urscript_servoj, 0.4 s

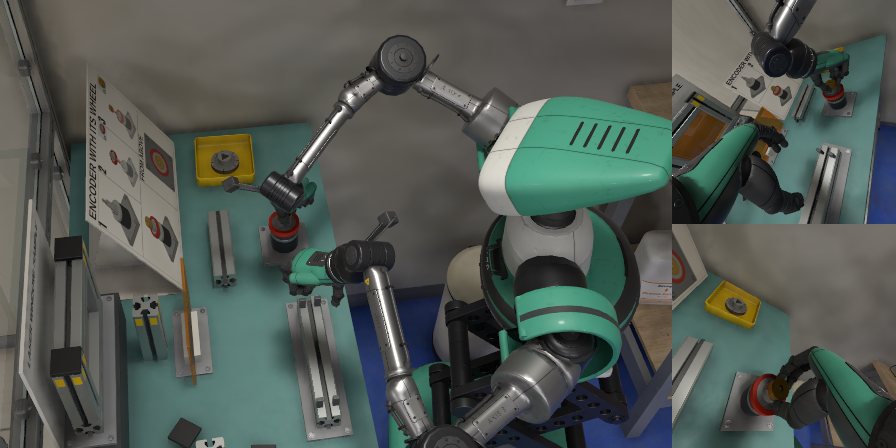R joints 122 24 -121 89 98 -105 155, 504 -181 110, 0 -1 -100, -16 -99 1, 21, tips 12 29 124, 23 67 126, 6 62 124, -10 43 56, -22 42 51. L joints 101 51 -75 125 76 -77 46, 439 65 203, 0 0 -100, -87 50 0, 68, tips 15 -5 125, 24 -88 126, 6 -88 126, -10 -40 66, -21 -39 60. Torso joints 240. Base. Camera 437 942 1502, -2 -62 -78, -100 -2 4
servoj([2.1311, 0.4169, -2.1201, 1.5603, 1.7174, -1.8336, 2.7067]) # right
rq_move(200) # right
set_thumb([0.012, 0.029, 0.124]) # right
set_index([0.023, 0.067, 0.126]) # right
set_middle([0.006, 0.062, 0.124]) # right
set_ring([-0.010, 0.043, 0.056]) # right
set_little([-0.022, 0.042, 0.051]) # right
servoj([1.7561, 0.8918, -1.3021, 2.1866, 1.3259, -1.3485, 0.8050]) # left
rq_move(74) # left
set_thumb([0.015, -0.005, 0.125]) # left
set_index([0.024, -0.088, 0.126]) # left
set_middle([0.006, -0.088, 0.126]) # left
set_ring([-0.010, -0.040, 0.066]) # left
set_little([-0.021, -0.039, 0.060]) # left
set_torso([0.240])
set_base([0.000, 0.000, 0.0000])

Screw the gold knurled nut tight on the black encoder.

servoj([2.1300, 0.4146, -2.1188, 1.5495, 1.7158, -1.8333, 2.7043]) # right
rq_move(193) # right
set_thumb([0.012, 0.027, 0.124]) # right
set_index([0.024, 0.068, 0.126]) # right
set_middle([0.006, 0.064, 0.125]) # right
set_ring([-0.010, 0.043, 0.055]) # right
set_little([-0.021, 0.042, 0.051]) # right
servoj([1.7555, 0.8916, -1.3025, 2.1851, 1.3259, -1.3479, 0.8039]) # left
rq_move(75) # left
set_base([0.000, 0.000, -0.0004])
